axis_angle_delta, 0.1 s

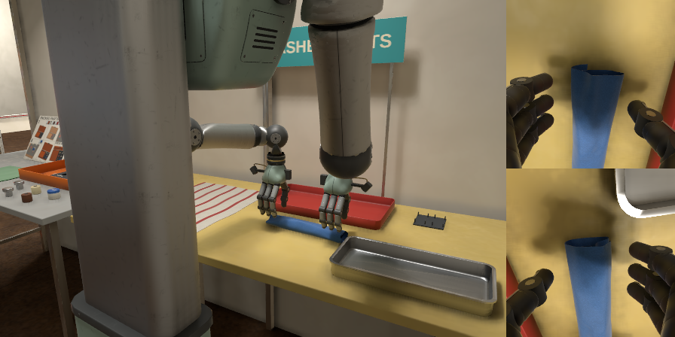R 548 -69 866, 0 -1 -100, -100 2 0, 75, tips 0 -47 145, 23 46 146, 0 46 146, -23 45 146. L 550 145 865, -1 0 -100, 100 -3 -1, 75, tips 0 47 145, 23 -45 147, 0 -45 147, -23 -46 147. Base. Camera -428 -439 1281, 80 55 -24, 56 -83 -2

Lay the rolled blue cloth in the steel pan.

right position: 0.2 0.0 -0.7; rotation: -0.17 0.62 0.77 0.1; gripper: 7.6; thumb: 0.0 0.0 0.0; index: 0.0 0.0 0.0; middle: 0.0 0.0 0.0; ring: 0.0 0.0 0.0
left position: 0.3 0.0 -0.7; rotation: -0.14 0.29 0.95 0.1; gripper: 7.6; thumb: 0.0 0.0 0.0; index: 0.0 0.0 0.0; middle: 0.0 0.0 0.0; ring: 0.0 0.0 0.0
base: 0.0 0.0 0.0
